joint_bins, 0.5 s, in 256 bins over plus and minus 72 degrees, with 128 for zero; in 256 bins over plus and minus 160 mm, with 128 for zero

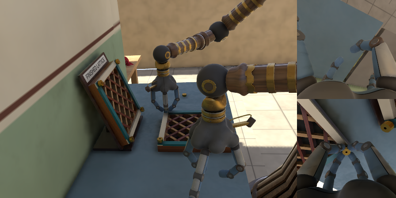R joints 29 47 -82 84 46 -91 134, 672 -59 61, 0 0 -100, 12 -99 0, 20, tips 0 -19 179, 19 -1 178, 0 21 178, -21 0 178. L joints 95 73 -106 111 69 -81 -3, 481 563 169, 0 0 -100, -91 41 0, 33, tips 0 26 163, 146 0 157, 0 -26 162, -146 0 158. Torso joints 510. Base. Camera 527 1215 713, 16 -89 -42, -99 -13 -9

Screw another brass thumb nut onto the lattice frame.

127 123 134 128 123 125 158 7 128 128 128 128 128 128 128 128 128 128 128 128 128 128 128 128 128 128 128 43 128 128 128 128 128 128 128 128 128 128 128 128 128 128 128 128
